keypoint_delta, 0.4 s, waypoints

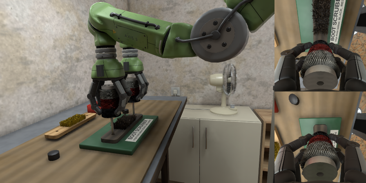R -27 149 710, -1 100 0, 94 0 -34, 40, tips 20 -28 146, 18 28 146, -18 27 146, -18 -28 145. L -88 148 540, 0 100 0, 94 0 -33, 40, tips 19 28 145, 18 -28 145, -18 -28 146, -18 28 145. Base. Camera 267, -1 18 98, 100 6 0

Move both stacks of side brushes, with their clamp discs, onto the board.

R500446500514500494487500504t499521493i500470489m500470489r500529490 L499446500487500506515500496t499480493i500528490m500529489r500471489 B500500500
